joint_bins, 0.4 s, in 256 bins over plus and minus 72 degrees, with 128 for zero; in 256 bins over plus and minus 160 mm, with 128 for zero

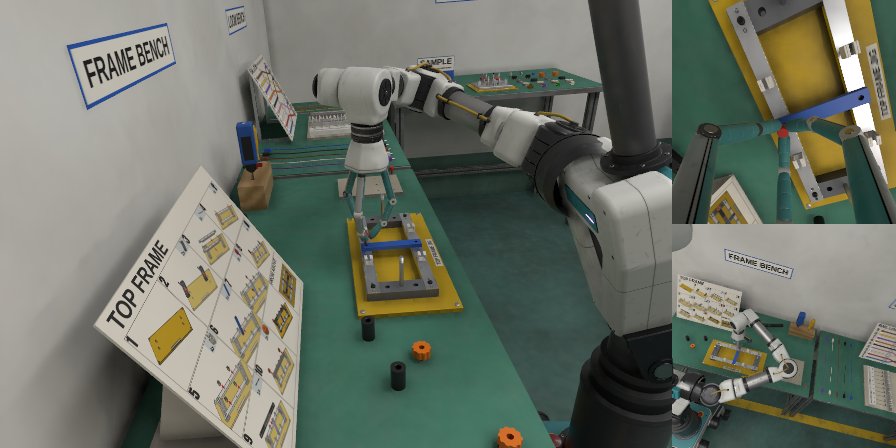R joints 127 55 -88 118 -75 99 109, 486 -177 54, 4 -1 -100, -71 71 -4, 7, tips 0 -10 199, 8 4 199, -9 6 199. Torso joints 128. Base. Camera 447 650 510, 11 -88 -46, -99 -8 -7

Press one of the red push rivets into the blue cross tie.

127 124 126 122 131 132 126 0 128 128 128 128 128 127 128 128 128 128 128 128 128
